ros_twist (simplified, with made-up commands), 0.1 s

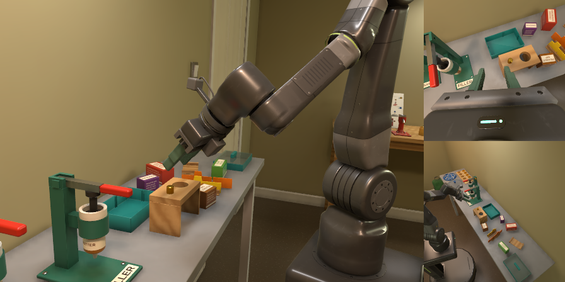R 383 252 202, 68 1 -74, 1 -100 0, 44. Base. Camera -50 791 410, 53 -82 -23, -83 -55 4

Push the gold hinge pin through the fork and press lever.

twist: {linear: {x: 0.029, y: -0.139, z: -0.077}, angular: {x: -0.02, y: 0.00, z: -0.23}}
gripper: {position: 0.044}
cmd_vel: {linear: {x: 0.000, y: 0.000}, angular: {z: 0.00}}
